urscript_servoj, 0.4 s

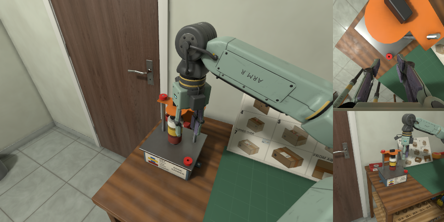R joints 46 109 -62 113 -61 106 36, 595 108 224, 1 1 -100, 64 -77 0, 43. Torso joints 618. Base. Head 22 35. Camera 238 32 544, 76 30 -58, 37 -93 0
servoj([0.7952, 1.9070, -1.0785, 1.9670, -1.0609, 1.8514, 0.6347])
rq_move(164)
set_torso([0.618])
set_base([0.000, 0.000, 0.0000])
set_head([0.3792, 0.6179])

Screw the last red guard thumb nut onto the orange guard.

servoj([0.8860, 1.8271, -1.2064, 2.1552, -1.1507, 1.7226, -0.0557])
set_base([0.000, 0.000, -0.0002])
set_head([0.3769, 0.6184])
